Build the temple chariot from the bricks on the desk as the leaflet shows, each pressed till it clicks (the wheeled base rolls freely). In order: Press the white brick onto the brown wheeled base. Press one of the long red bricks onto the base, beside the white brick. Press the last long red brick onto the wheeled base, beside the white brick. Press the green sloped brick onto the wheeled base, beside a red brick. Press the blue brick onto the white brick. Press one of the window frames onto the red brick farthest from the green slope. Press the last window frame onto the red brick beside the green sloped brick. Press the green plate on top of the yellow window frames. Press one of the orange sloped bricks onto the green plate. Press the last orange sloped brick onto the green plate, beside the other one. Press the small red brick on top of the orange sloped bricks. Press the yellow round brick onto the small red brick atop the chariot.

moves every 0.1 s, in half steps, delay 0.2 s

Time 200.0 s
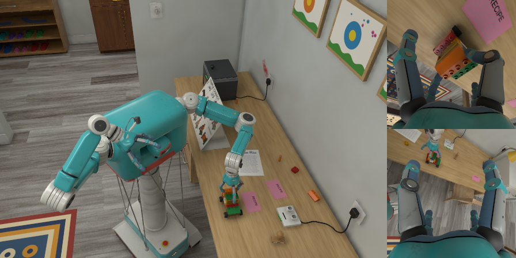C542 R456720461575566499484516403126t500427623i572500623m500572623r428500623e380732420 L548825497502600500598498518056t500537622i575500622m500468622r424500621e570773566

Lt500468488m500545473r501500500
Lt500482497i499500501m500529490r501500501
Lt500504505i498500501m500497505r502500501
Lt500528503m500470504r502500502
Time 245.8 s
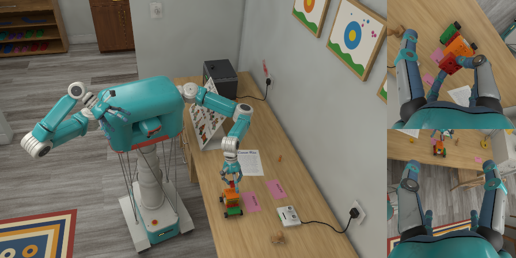C542 R422720501571566477456516412126t500427623i572500623m500572623r428500623e337732486 L549809494509597478402505481024t500519622i576500622m500481622r419500620e567766576

L500520500523500510500
L499510502514500505500
hold
hold
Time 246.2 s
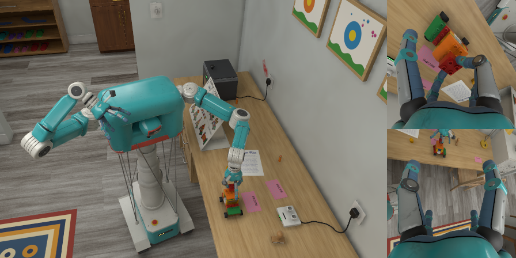C542 R422720501571566477456516412126t500427623i572500623m500572623r428500623e337732485 L549815494500600499402499482024t500519622i576500622m500481622r419500620e562767566

hold
Lt500470479i499500500m500542462
L500496500
L501496498
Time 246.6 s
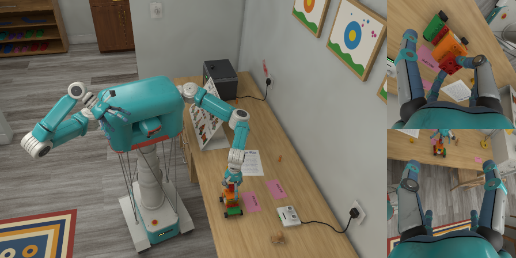C542 R422720501571566477456516412126t500427623i572500623m500572623r428500623e337732485 L549815494499600500402499482024t500519622i576500622m500481622r419500620e561767566

hold
hold
hold
L499508502
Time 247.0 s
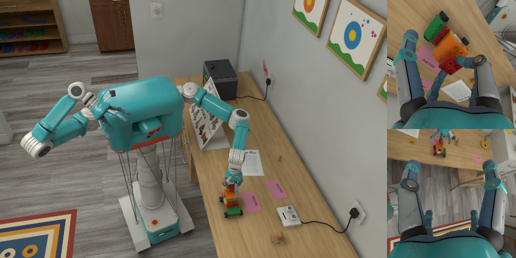C542 R422720501571566477456516412126t500427623i572500623m500572623r428500623e337732485 L549815494500600500402499482024t500519622i575500622m500481622r419500620e561767565

L500518500500502500500
L502516501
L499508502
L499504502
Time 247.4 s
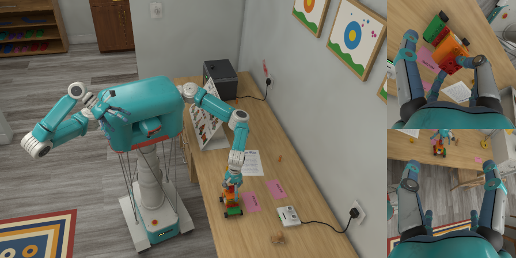C542 R422720501571566477456516412126t500427623i572500623m500572623r428500623e337732485 L549818494499600500402499482024t500519622i575500622m500481622r419500620e561768565

L499504502
hold
hold
hold
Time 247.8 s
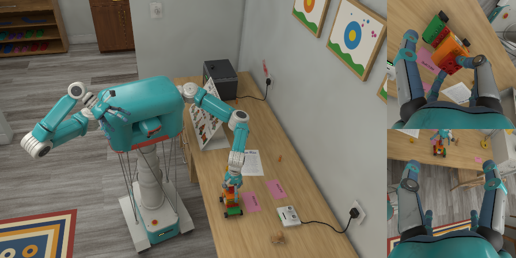C542 R422720501571566477456516412126t500427623i572500623m500572623r428500623e337732485 L549819494500600500402500482024t500519622i575500622m500481622r419500620e561769565

L499506502
L499512502
L499516502
L499520502
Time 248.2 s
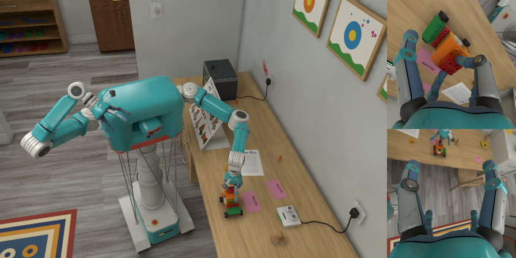C542 R421720502571566477456516412126t500427623i572500623m500572623r428500623e337732485 L549819494500600499402500482024t500519622i575500622m500481622r419500620e561769565

L500520503
L499522504
L499522504502500501500t500470478m500542464
hold
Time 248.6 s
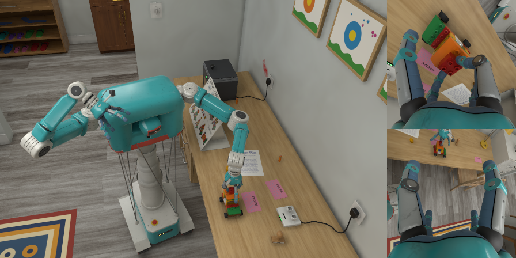C542 R421720502572566477456516412126t500427623i572500623m500572623r428500623e337732485 L549820493500600499402500482024t500518622i575500622m500481622r419500620e560770565

hold
L499514504t500483491m500526486r498500499
L499508504t500501500m500501500r499500500
L500504503t500502500m500499500
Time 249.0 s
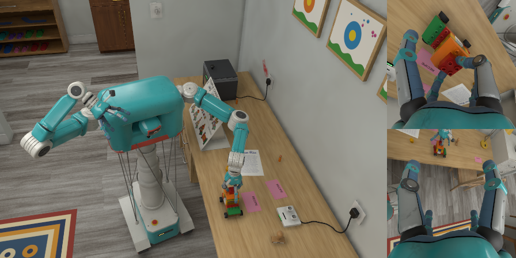C542 R421720502572566477456516412126t500427623i572500623m500572623r428500623e337732485 L549820493500600499402499482024t500518621i575500622m500481622r418500620e560770566

L500500503t500502500m500498500
L499496502t500503500m500498500r501500500
L499492502t500508500i506500497m500492500r496500498
L499490502t500518501i511500494m500482500r491500494
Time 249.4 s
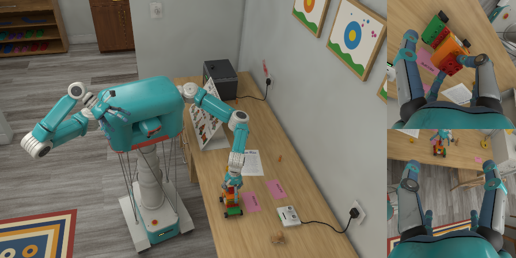C542 R422720501571566477456516412126t500427623i572500623m500572623r428500623e337732485 L549821494499600500402499482030t500522622i575500622m500478622r418500619e561770566

L500486503498500499500t500522501i515500491m500477500r489500493
L500460513489500494500i513500492m500483501
L500436526479502488500i510500493r496500496
L501446544466502481500i506500495m500496500
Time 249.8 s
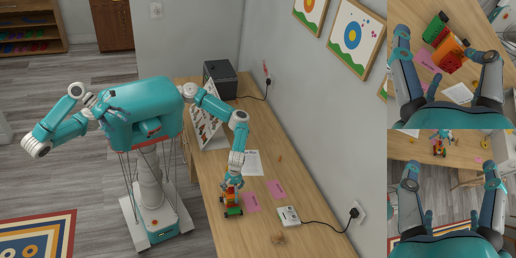C542 R422720501571566477456516412126t500427623i572500623m500572623r428500623e337732485 L549818494500600498402500482068t500541623i587500615m500460623r410500614e561769566

L501470561456502476500i504500497r496500497
L502490580452504473500i503500498r497500497e546504624
L502504595454506472500r496500497
L500516604468506476500
